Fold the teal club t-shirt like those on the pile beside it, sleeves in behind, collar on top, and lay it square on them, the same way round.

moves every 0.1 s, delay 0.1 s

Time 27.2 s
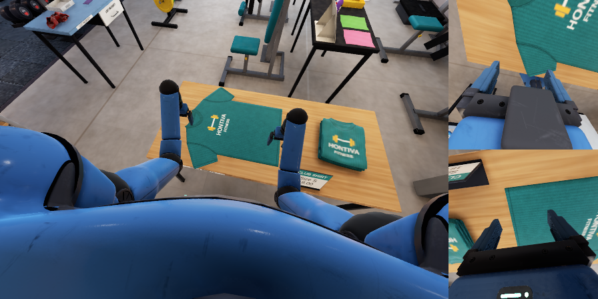C564 R569679344500600500401500515094e557645269 L439672376500600500599500485094e443638300

hold
B502501499
B507505497
B514510494
B521515491
B526518489
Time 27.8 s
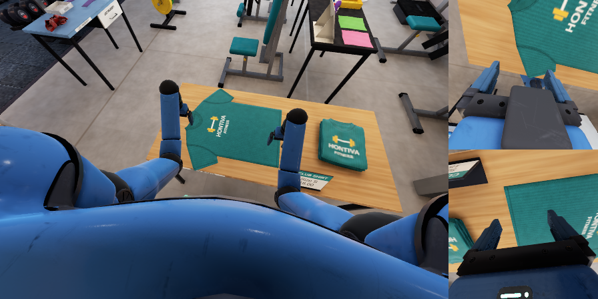C564 R569679345500600500401500515094e557645270 L438672377500600500599500485094e442638301

B529520488
B530520487
B529519487
B526517489
B521514491
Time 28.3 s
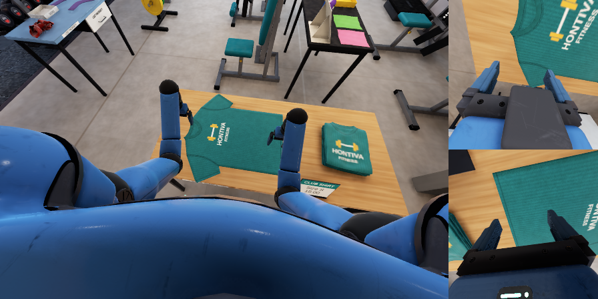C564 R570679344500600500401500515094e558645267 L439673376500600500599500485094e444638297

B515510493
B508506496
hold
hold
hold
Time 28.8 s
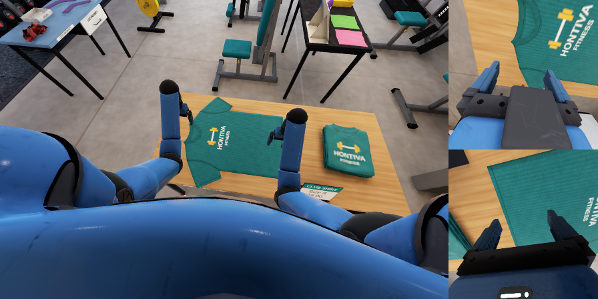C564 R570679344500600500401500515094e557645268 L439673376500600500599500485094e443638299

hold
hold
hold
hold
hold
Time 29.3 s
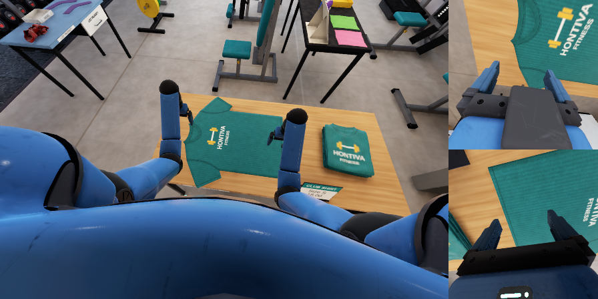C564 R569679344500600500401500515094e557645269 L439673376500600500599500485094e443638300

hold
hold
R500501499 L500501499
R500508500e500508500 L500508500e500508500
R500517501e500517500 L500517501e500517500
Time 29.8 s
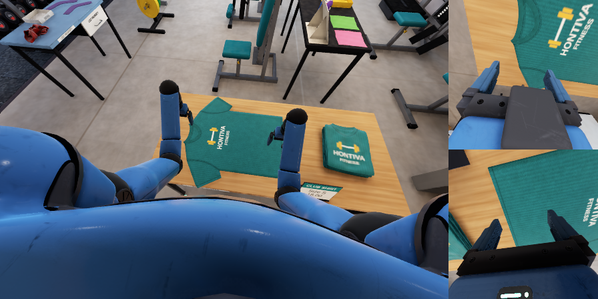C564 R569679344500600500401500515094e557645269 L439673376500600500599500485094e443638300

R500522501e500522500 L500522500e500522500
R500522500e500522500 L500522500e500522500
R500519499e500521500 L500519500e500521500
R500513499e500516501 L500513500e500516501
hold
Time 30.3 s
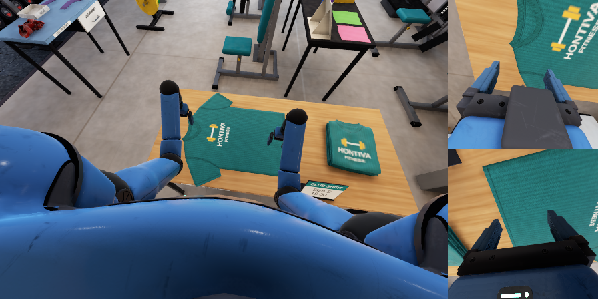C564 R569680344500600500401500515094e557645269 L439673376500600500599500485094e443638300

hold
hold
hold
hold
R501502500500498500500 L500502499500502500500
R502503499500495500497 L500504498500505500497
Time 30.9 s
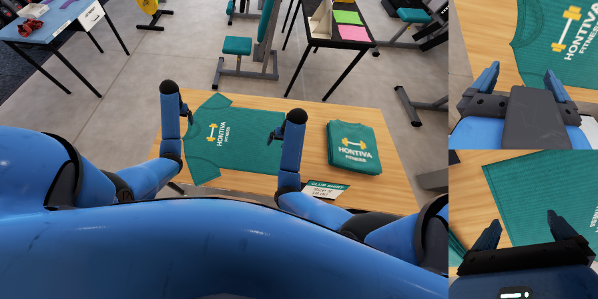C564 R569679344500600500401500515094e557645269 L439672376500600500599500485094e443638300

R504505499500492500500 L499506497500508500500
R505506499500490500495 L499507496500510500495
R505507498500488500500 L499509495500511500500
R506509498500487500497 L499511495500513500500
R507510498500485500500 L498513495500516500500
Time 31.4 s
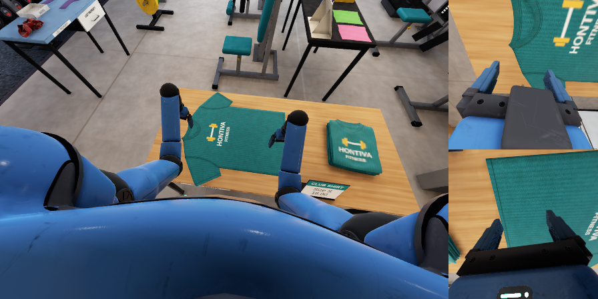C564 R571682344500600500400500499089e557645268 L438676375500600500595500470094e443639298

R508511498500483500497 L498514494500518500500
R509512497500482500500 L499514494500518500500
R509512497500482500497 L499514494500518500491
R508512497501482500500 L498515494500518500500
R508512497501482500497 L498515493500518500497
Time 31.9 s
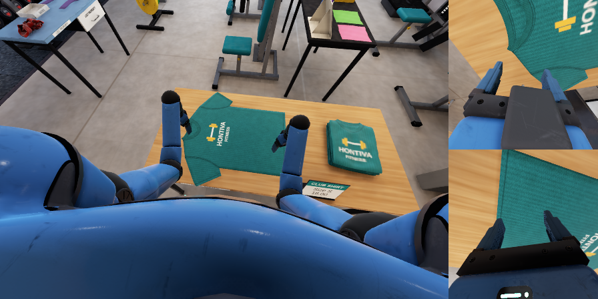C564 R576688342500600500406500467080e558646266 L438684372500600500580500441080e443641294

R508511498500482499500 L498514494501518500500
R508511498500482499497 L499514494500518500497
R509512498500482500500 L499514494500518500500
R509512498500482500497 L498514494500518500497
R508512497500482500500 L498515494500517500500
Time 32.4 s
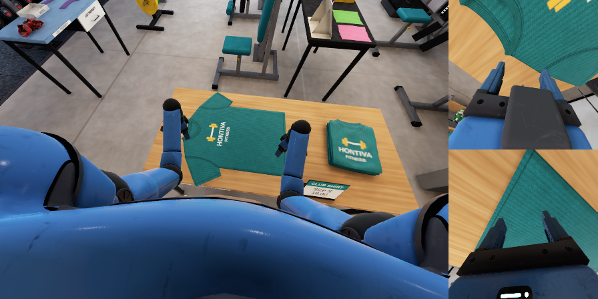C564 R581695341500600500422500437074e559646265 L437692368500600500555500417074e443643289

R508511497500482500497 L499514494500518500497
R508511497500482500500 L499514494500518500500
R509511498500481500497 L498514493500518500497
R508512497500481500500 L498514493500518500500
R508512498501482500500 L499514494500518500500
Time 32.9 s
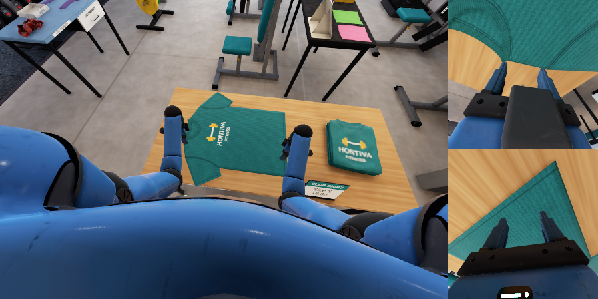C564 R585701340500600500446500416065e560646264 L436699365500600499527499404065e443645286

R508511498500484500500 L499513495501516500500
R507509498500486499496 L498511495501514500496
R506507498500488499500 L498510496500512500500
R504506498500490500500 L499508497500510500500
R503505499500492500500 L500506497500508500500
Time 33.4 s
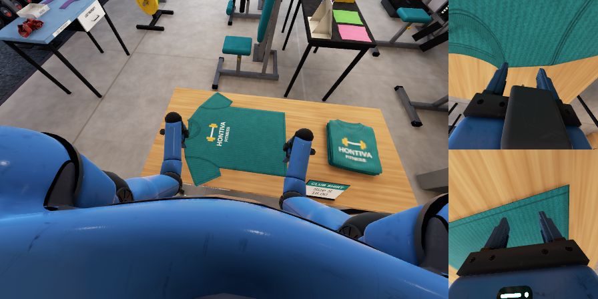C564 R589707339500600500476500403061e561646264 L435707362500600500495500400061e442646283

R503504499500494500500 L500504497500506500500
L499502499
hold
L500500500
hold
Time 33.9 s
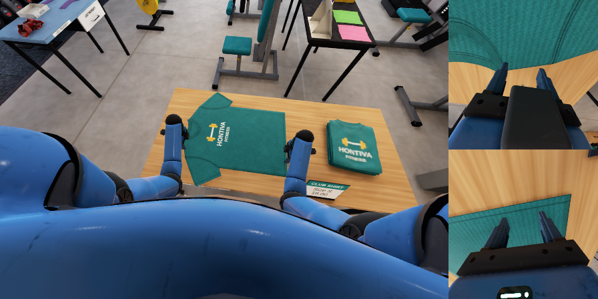C564 R590709338500600500485500401061e562646264 L435709361500600500486500401061e443646282

R500500500
R500503500 L501502500
R501506500 L501505499
R501508500 L502509499
R501510500 L502511499
R500512500 L502511500
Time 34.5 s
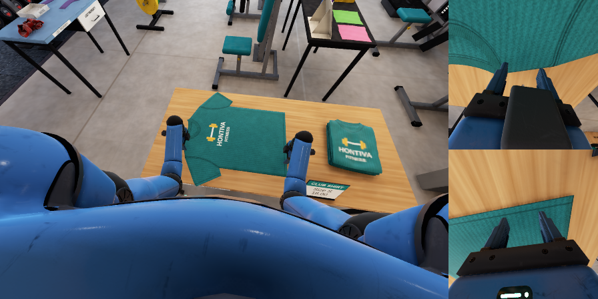C564 R591712339500600500485500401061e562646264 L435712361500600500486500401061e443646282

R500512499 L503511500
R501511500 L503512500
R501511500 L502511499
R501509500 L502509499
R500506499 L502507500
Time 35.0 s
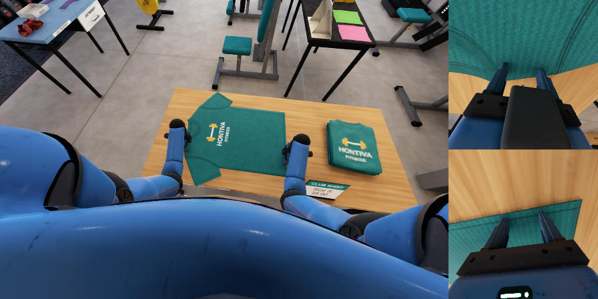C564 R591718338500600500485500401061e562646265 L437718361500600500486500401061e443646282

R500503500501499500497
R500501499500499500496 L500500500500501500497
R500501499500500500509
L500501500
R500501500
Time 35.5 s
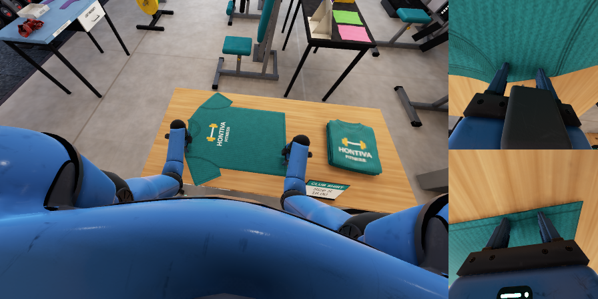C564 R591719339500600500486500401057e562646265 L437719361500600500485500401058e443646283

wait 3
R500502500 L500502500500500500503
R500503500 L500503500
hold
R500503500
hold
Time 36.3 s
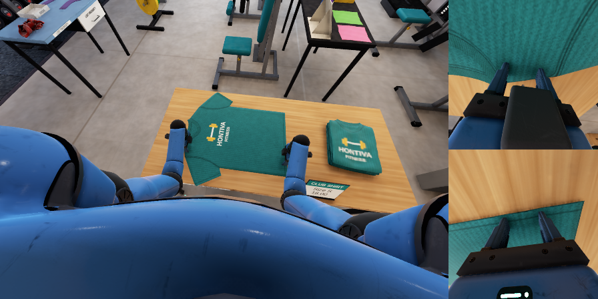C564 R591720339500600500486501401060e562646266 L437720362500600500485500401058e443646283

L500503500500500500497
hold
hold
R500503500500500500494 L500503500499500501504
hold
L500503500500500500497
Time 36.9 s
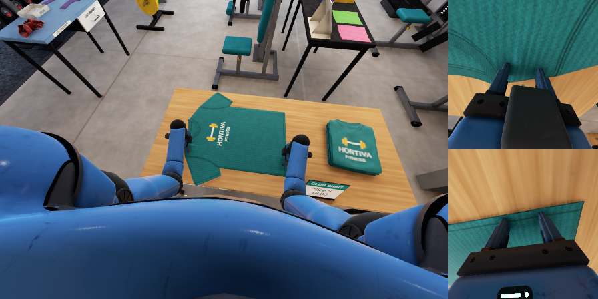C564 R591719339500600500486500401060e562646266 L437720362500600500485500401055e443646284

hold
hold
hold
R500503500500500500494 L500503499499500500496
hold
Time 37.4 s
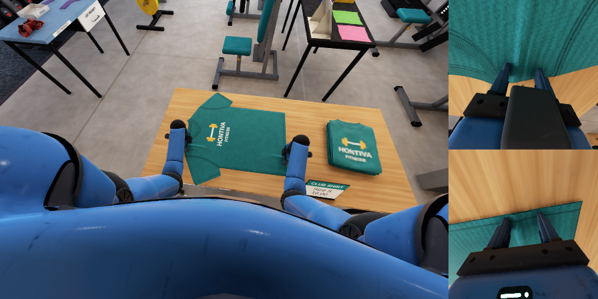C564 R591719339500600500486500401048e562646266 L437720362500600500485500401048e443646283

hold
hold
R500503500500500500494 L500503499500499500494
hold
R500503499500500500497
hold
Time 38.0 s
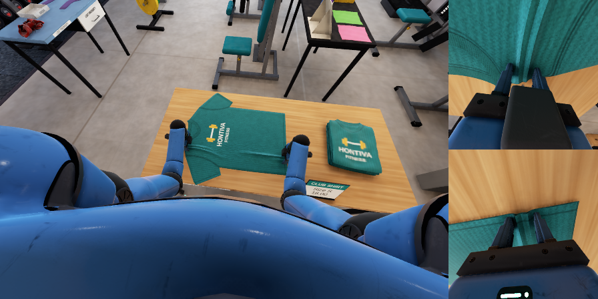C564 R591719339500600501486501401042e562646266 L437720361501600500486501401042e443646283

hold
hold
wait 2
R500503500499500500503
hold
hold
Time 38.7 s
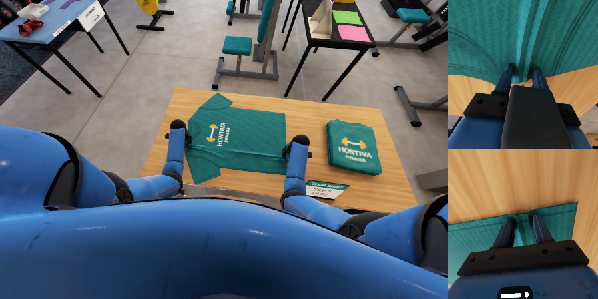C564 R591719339500600501486501401040e562646266 L437720361501600500486500401042e443646283

hold
hold
R500503499500500501497
hold
hold
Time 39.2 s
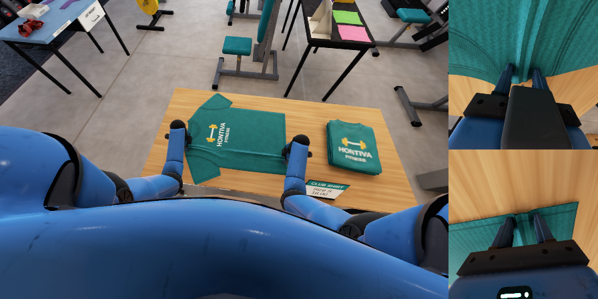C564 R591719339500600500486500401042e562646266 L437720361501600500486500401042e443646283

hold
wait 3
R499503499500500500503
hold
hold
hold
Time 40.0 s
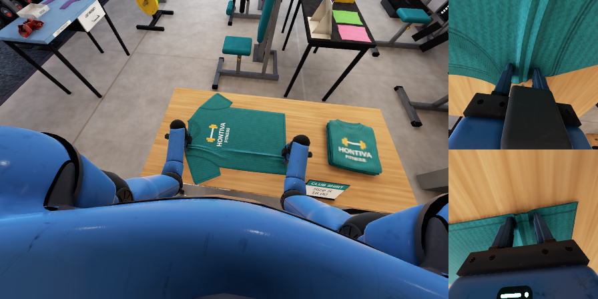C564 R591719339500600501486501401042e562646266 L437720361501600500486500401042e443646283

R500503499499500500497
hold
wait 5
R499503500500500500503
hold
R500503499
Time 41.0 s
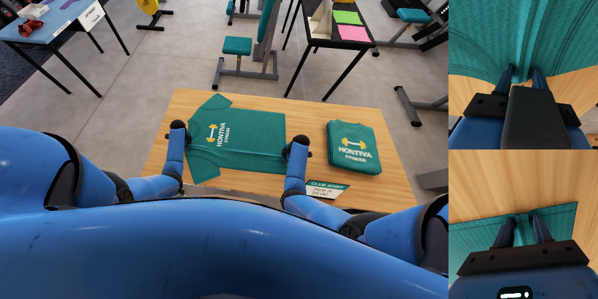C564 R591719339500600500486500401040e562646266 L437720361501600500486500401042e443646283

hold
R500503499500501500497
hold
hold
hold
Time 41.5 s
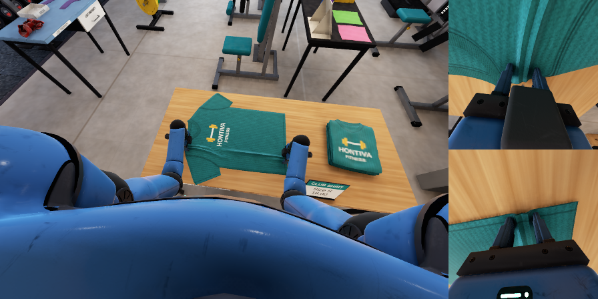C564 R591719339500600501485501401040e562646266 L437720361501600500486500401042e443646283

hold
hold
hold
R499503500499500500503
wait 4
R500503499500500501497
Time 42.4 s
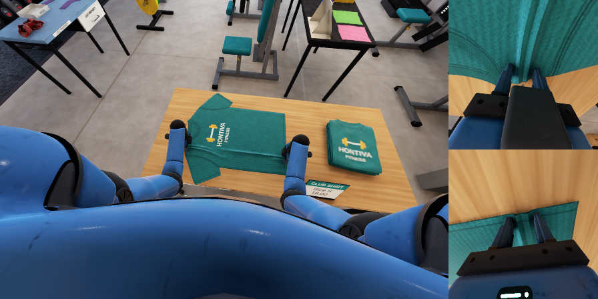C564 R591719339501600500485500401043e562646266 L437720361501600500486500401042e443646283

hold
hold
R500503499500500500496 L501503500499500501494
hold
L500503499500500500500
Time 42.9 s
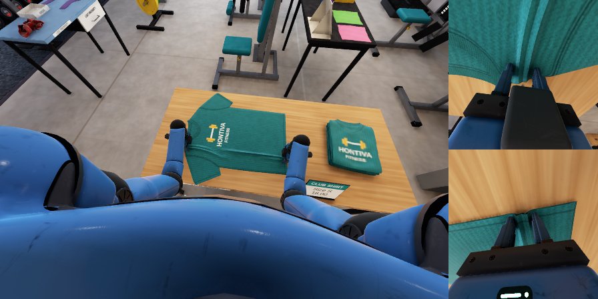C564 R591719339500600501485501401036e562646266 L437720362500600500486500401042e443646283

hold
L500503499500500500497
L500503499499500500490
R500503500499500500494 L500503499499500500496
hold
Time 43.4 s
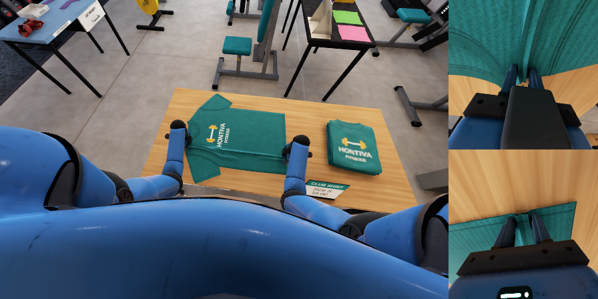C564 R591719339500600501485501401036e562646266 L437720361500600501485501401028e443646283

hold
hold
R499503499500500500494 L500503500500500500494
hold
R499503499500500500497
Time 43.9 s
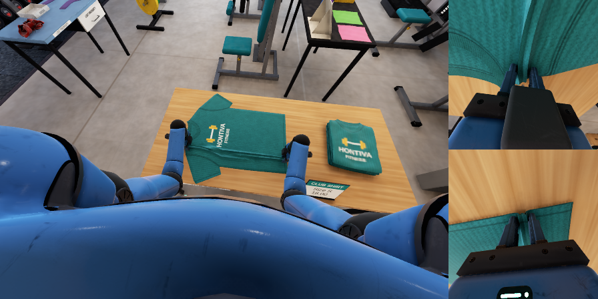C564 R591719339500600500485500401024e562646266 L437720361500600500485500401030e443646283

hold
hold
hold
R500503499499500501496 L500503499499500501494
hold
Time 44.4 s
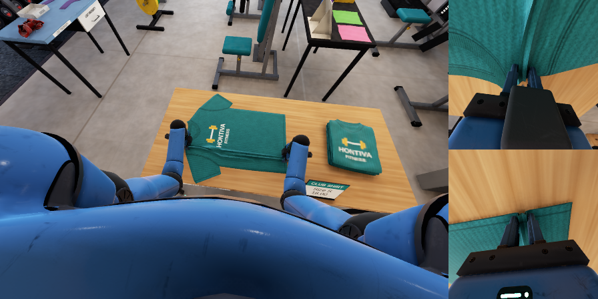C564 R591719339501600501485501401022e562646266 L437720362500600500485501401024e443646283

hold
R500503500500500500494 L500503499500500500494
hold
hold
R500503499500500500496 L500503499499500500496
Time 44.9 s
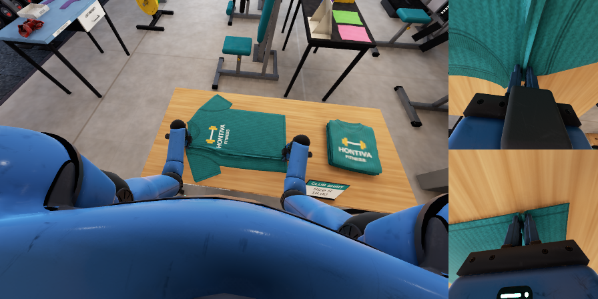C564 R591719339500600501485501401012e562646266 L437720362500600501485501401013e443646283

hold
R500503499499500500500 L500503500499500500497
hold
L500503499500500500500
hold
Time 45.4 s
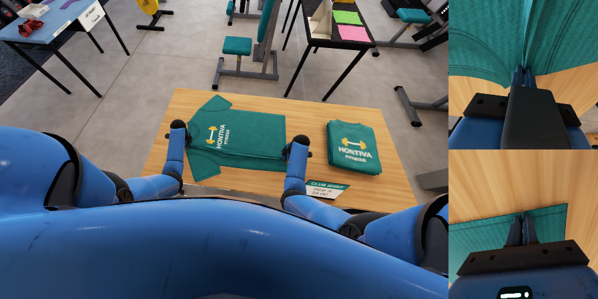C564 R591719339500600500485500401008e562646266 L437720362500600500485500401006e443646284

hold
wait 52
R499500500 L500499500
R499495500 L499495500
R499490501 L498490502
R499486502 L498486503
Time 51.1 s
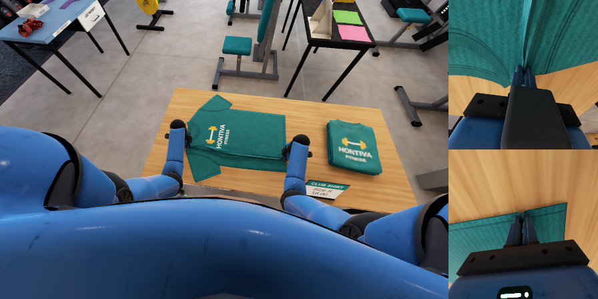C564 R591719338500600500485500401008e562646265 L437719361500600500485500401006e443646282

R497482503 L497482503
R497479504 L496479504
R497477505 L496477505
R496475507501500500500 L495475507
R495475509502500500500 L494475509501500500500
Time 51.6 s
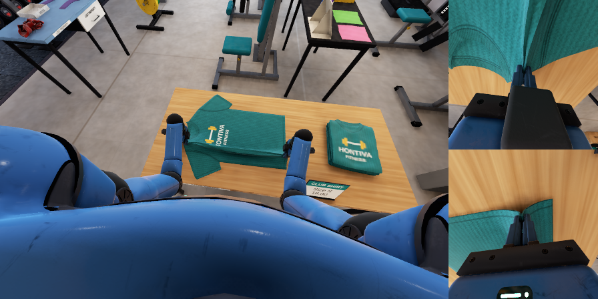C564 R590708341500600500485500401008e562646266 L435708363500600500485500401006e443646284

R494475510502500500500 L493475510502500500500
R493475510502500500500 L492475510503500500500
R493475511503500499500 L492475511503500499500
R494475512503500499500 L493476512503500499500
R494476513503500500500 L493476513503500500500
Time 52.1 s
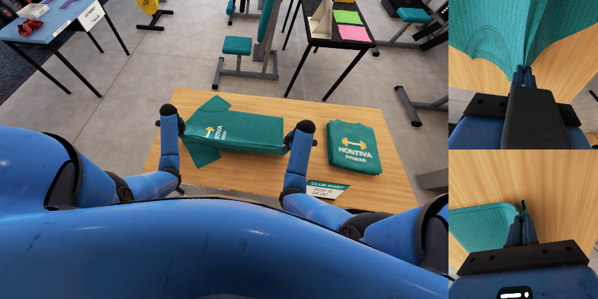C564 R586695346501600505485505401008e561645268 L432695369501600504485504401006e441644287

R495476513504500500500 L493476513504500500490
R495476512504500499500 L494475513504500500500
R496476512503500499500 L495475513504500499500
R496476513503500500500 L496475513504500499500
R496476513504500500500 L496476513504500500500
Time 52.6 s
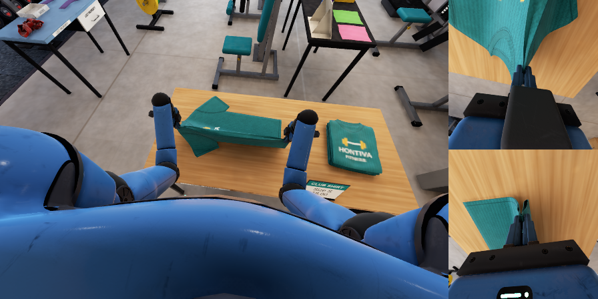C564 R583681353502599511485511402008e561643272 L428681376502599511485511402006e439642293

R497475513505500499500 L496476513504500500500
R497476514505500499500 L496477513505500499500
R497477514505500499500 L497477514506500499500
R498479513505500499500 L498478513505500499500
R498481511505500500500 L498480512504500499500
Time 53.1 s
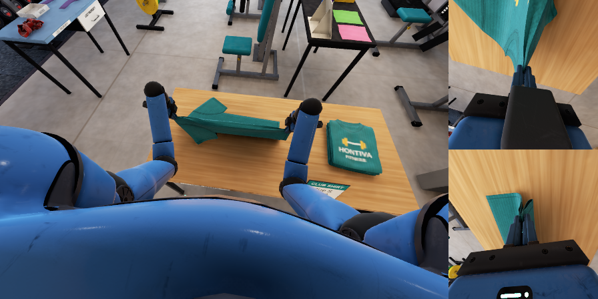C564 R581668361503598520486520403007e561641277 L426669383503598519486520403005e438639298

R499484510504500500500 L498484510504500500500
R499486509503500499500 L499487509504500500500
R499489506503500499500 L499489507503500500500
R500492504 L499492505502500499500
R500495502501500500500 L499495502
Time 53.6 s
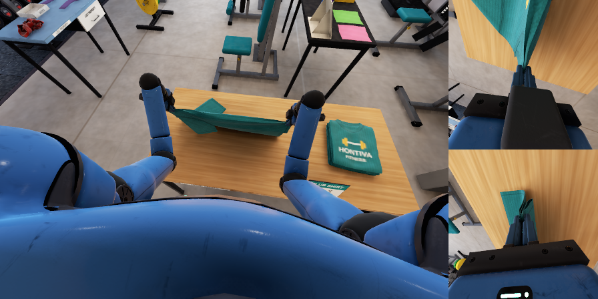C564 R581660366504596526486527405007e562639281 L426660389504597526486526405005e437637302

R500498501 L500498500501500500500
hold
hold
hold
hold
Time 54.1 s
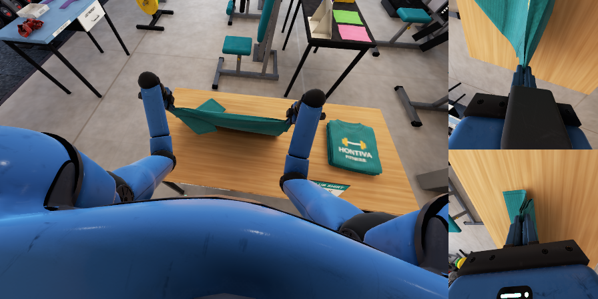C564 R581659367504596527486528405007e562639281 L426659389504596527486527405005e436636302

hold
hold
hold
hold
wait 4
R500501497501500500500 L499501497501500500500
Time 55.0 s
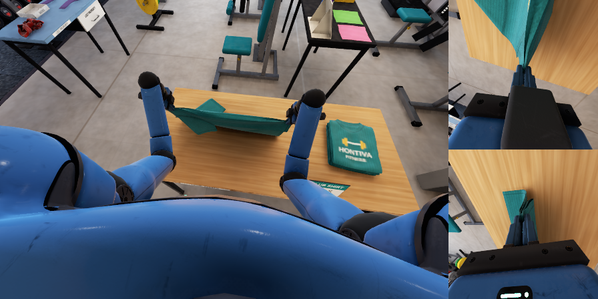C564 R581659367504596527486528405007e562639281 L426659389504596527486527405005e436636302

R499503494502500500500 L499503494502500500500
R499505491503500499500 L498505492504500500500
R499507489504500499500 L498507490504500499500
R498508488505500499500 L498508487505500499500
R498510487505500499500 L498510486505500499500
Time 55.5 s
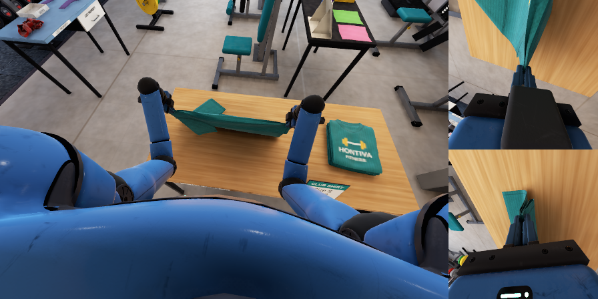C564 R580661363505595531486532406007e561642276 L425661386505595531486531406005e437639297

R498512485505500499500 L498512485505500499500
R498514484506500500500 L498514485506500499500
R498516483507500499500 L497516483507500499500
R498518482507500499500 L497517482508500499500
R497519481507500499500 L497519481508500499500
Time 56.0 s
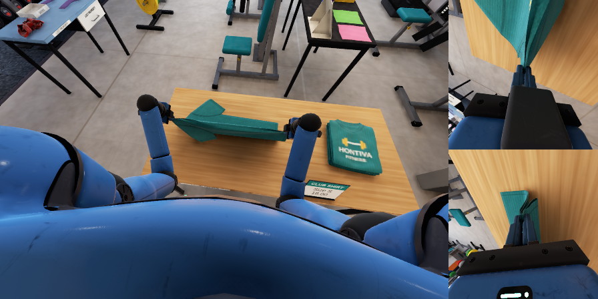C564 R579669355506591541487542410007e557648260 L424669378507591541487541410005e438646282

R497519482508500499500 L497520482508500499500
R498520482508500499500 L497520482508500499500
R498521482507500499500 L497520482507500500500
R498520483506500499500 L498520483506499500500
R498520483506500499500 L498520483506499499500
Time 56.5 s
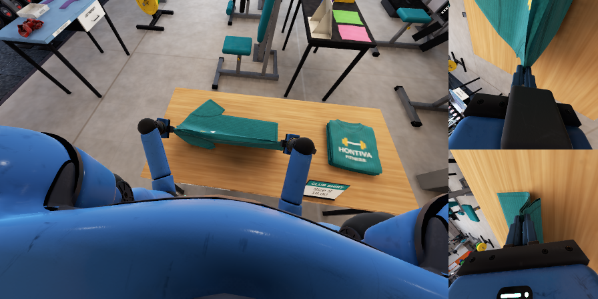C564 R577680346507584553488554417007e552650240 L422680368508584553487554417005e442650264

R497520482505500499500 L497520482506500499500
R497520481504500499500 L497519482505500499500
R497519481504500499500 L497519481504500500500
R498518481503500499500 L497518481503500500500
R498518481503500499500 L497518481502500500500
